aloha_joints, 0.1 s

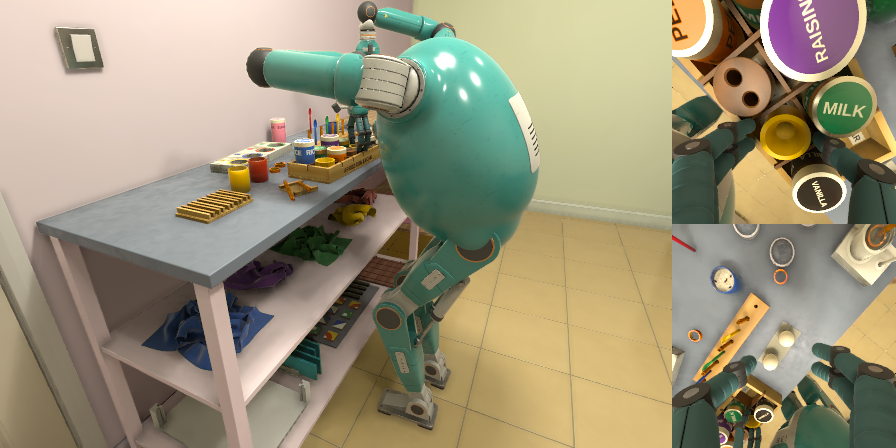R joints 143 107 -92 118 -64 104 3, 373 -363 1060, 0 -1 -100, -77 -64 1, 60, tips 0 -39 145, 12 38 147, -12 38 146. L joints 119 27 -73 122 -83 89 80, 273 -56 900, 0 1 -100, 75 -66 -1, 62, tips 0 40 146, 12 -39 147, -12 -40 147. Torso joints 398. Base. Camera -236 1030 1167, 44 -80 -41, -88 -47 -3
[2.080, 0.471, -1.274, 2.136, -1.455, 1.553, 1.391, 0.49, 0.000, 0.040, 0.146, 0.012, -0.039, 0.147, -0.012, -0.040, 0.147, 2.491, 1.875, -1.599, 2.066, -1.114, 1.819, 0.048, 0.48, 0.000, -0.039, 0.145, 0.012, 0.038, 0.147, -0.012, 0.038, 0.146, 0.398, 0.000, 0.000, 0.000]

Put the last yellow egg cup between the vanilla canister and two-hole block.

[2.077, 0.468, -1.279, 2.132, -1.460, 1.551, 1.387, 0.51, 0.000, 0.043, 0.145, 0.012, -0.039, 0.147, -0.012, -0.037, 0.147, 2.460, 1.887, -1.611, 2.091, -1.136, 1.780, 0.044, 0.48, 0.000, -0.039, 0.145, 0.012, 0.039, 0.147, -0.012, 0.039, 0.146, 0.398, 0.000, 0.000, 0.000]
